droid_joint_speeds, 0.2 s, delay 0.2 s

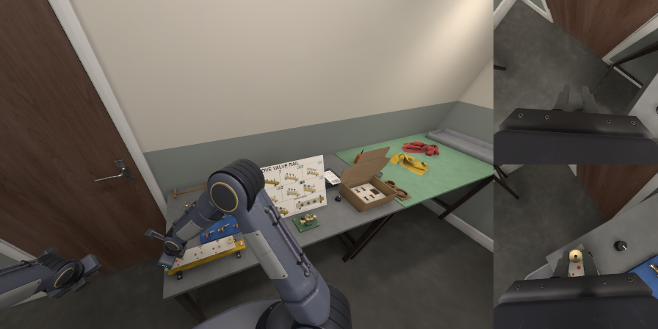R joints -41 57 -1 101 -16 11 -10, 415 168 112, 20 40 -89, 90 -44 0, 24. L joints 37 24 11 116 -73 22 63, 435 422 131, 33 20 -92, 50 -86 0, 24. Torso joints 572. Base. Head -20 39. Camera 54 -27 798, 73 -27 -62, -34 -94 0

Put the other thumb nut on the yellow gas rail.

[0.01, 0.06, -0.01, -0.02, -0.01, -0.04, 0.00, 1.00, 0.00, 0.00, 0.00, 0.00, 0.00, 0.00, 0.00, 0.79, 0.000, 0.000, 0.000, 0.00, 0.00, 0.00]
